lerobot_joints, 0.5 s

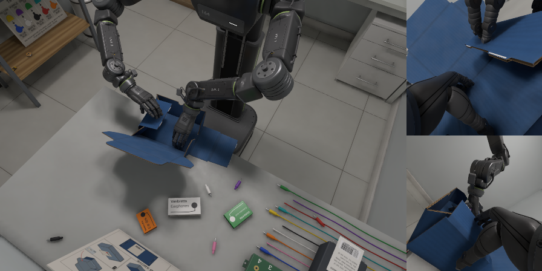R joints 57 49 -80 93 -50 36 89, 495 -81 877, 22 42 -88, -7 91 41, 80, tips 12 -7 104, 18 87 105, 3 85 105, -11 85 102, -23 85 87. L joints 87 20 -128 106 31 -63 115, 486 49 811, 2 0 -100, -100 0 -2, 81, tips 13 12 103, 18 -88 105, 5 -91 103, -10 -90 102, -23 -88 86. Torso joints 736. Base. Camera 921 375 1740, -44 -23 -86, -51 86 3
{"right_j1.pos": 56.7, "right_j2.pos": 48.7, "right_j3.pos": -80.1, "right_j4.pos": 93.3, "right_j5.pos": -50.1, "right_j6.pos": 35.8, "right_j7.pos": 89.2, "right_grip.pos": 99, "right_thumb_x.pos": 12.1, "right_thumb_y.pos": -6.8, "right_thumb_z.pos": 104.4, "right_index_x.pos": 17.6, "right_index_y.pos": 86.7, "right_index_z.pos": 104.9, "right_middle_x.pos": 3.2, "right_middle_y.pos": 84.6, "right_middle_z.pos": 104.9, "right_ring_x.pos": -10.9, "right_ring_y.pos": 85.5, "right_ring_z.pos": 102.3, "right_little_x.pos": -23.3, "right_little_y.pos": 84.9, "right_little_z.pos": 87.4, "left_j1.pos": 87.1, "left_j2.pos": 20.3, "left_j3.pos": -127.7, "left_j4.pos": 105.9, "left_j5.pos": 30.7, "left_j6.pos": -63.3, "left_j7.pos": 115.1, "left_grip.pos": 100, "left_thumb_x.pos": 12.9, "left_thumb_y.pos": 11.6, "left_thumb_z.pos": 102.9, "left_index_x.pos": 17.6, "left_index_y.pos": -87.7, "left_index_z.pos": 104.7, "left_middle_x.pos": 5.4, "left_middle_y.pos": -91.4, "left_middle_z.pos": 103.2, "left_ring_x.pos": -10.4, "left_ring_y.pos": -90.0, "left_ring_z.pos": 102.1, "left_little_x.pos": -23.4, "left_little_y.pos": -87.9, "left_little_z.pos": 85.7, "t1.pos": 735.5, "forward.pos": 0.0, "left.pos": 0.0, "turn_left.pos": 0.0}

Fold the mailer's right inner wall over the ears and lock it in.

{"right_j1.pos": 64.4, "right_j2.pos": 48.8, "right_j3.pos": -92.1, "right_j4.pos": 97.9, "right_j5.pos": -68.7, "right_j6.pos": 25.1, "right_j7.pos": 100.4, "right_grip.pos": 88, "right_thumb_x.pos": 12.1, "right_thumb_y.pos": -5.8, "right_thumb_z.pos": 104.4, "right_index_x.pos": 18.2, "right_index_y.pos": 79.4, "right_index_z.pos": 105.9, "right_middle_x.pos": 3.0, "right_middle_y.pos": 83.8, "right_middle_z.pos": 105.1, "right_ring_x.pos": -10.9, "right_ring_y.pos": 84.5, "right_ring_z.pos": 102.3, "right_little_x.pos": -23.6, "right_little_y.pos": 84.5, "right_little_z.pos": 88.0, "left_j1.pos": 86.2, "left_j2.pos": 20.1, "left_j3.pos": -128.1, "left_j4.pos": 104.0, "left_j5.pos": 31.5, "left_j6.pos": -61.6, "left_j7.pos": 114.4, "left_grip.pos": 90, "left_thumb_x.pos": 12.6, "left_thumb_y.pos": 5.5, "left_thumb_z.pos": 104.7, "left_index_x.pos": 17.6, "left_index_y.pos": -85.9, "left_index_z.pos": 105.7, "left_middle_x.pos": 3.3, "left_middle_y.pos": -87.9, "left_middle_z.pos": 105.2, "left_ring_x.pos": -10.4, "left_ring_y.pos": -90.6, "left_ring_z.pos": 101.9, "left_little_x.pos": -23.5, "left_little_y.pos": -88.5, "left_little_z.pos": 85.5, "t1.pos": 734.0, "forward.pos": -0.1, "left.pos": -0.1, "turn_left.pos": 0.0}
